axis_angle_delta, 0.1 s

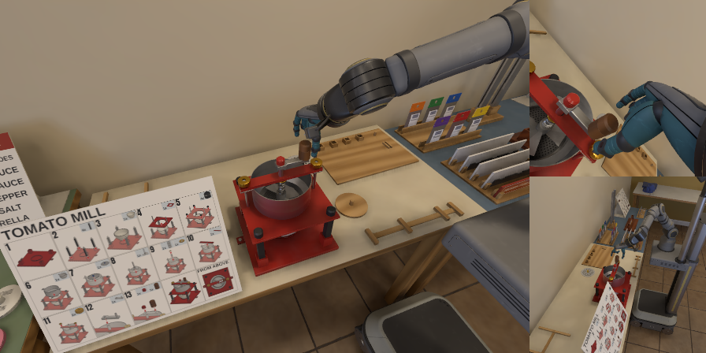R 403 434 1077, 14 1 -99, 98 12 14, 42, tips 13 2 105, 13 76 106, 6 36 62. Base. Camera -19 644 1409, 71 -18 -68, -30 -95 -6

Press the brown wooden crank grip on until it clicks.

position: -0.4 -0.1 0.0; rotation: 0.11 -0.99 0.00 13.1; gripper: 4.2; thumb: 0.0 0.0 0.0; index: 0.0 0.0 0.0; middle: 0.0 0.0 0.0
base: 0.0 0.0 0.0
